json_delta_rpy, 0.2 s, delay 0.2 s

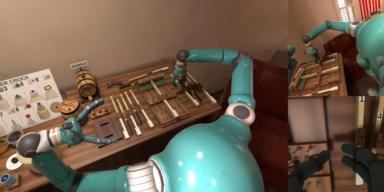R 511 -269 104, 3 -6 -100, -9 -99 6, 17, tips 0 -18 145, 12 17 147, -12 17 147. L 279 273 393, -8 -99 -7, -93 10 -35, 126, tips 0 75 145, 12 -74 147, -12 -74 147. Base. Camera -67 315 893, 57 -32 -75, -49 -87 0

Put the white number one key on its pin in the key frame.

{"right": {"position": {"x": 3.4, "y": -21.4, "z": -15.6}, "rotation": {"roll": 0.3, "pitch": 0.4, "yaw": 0.0}}}
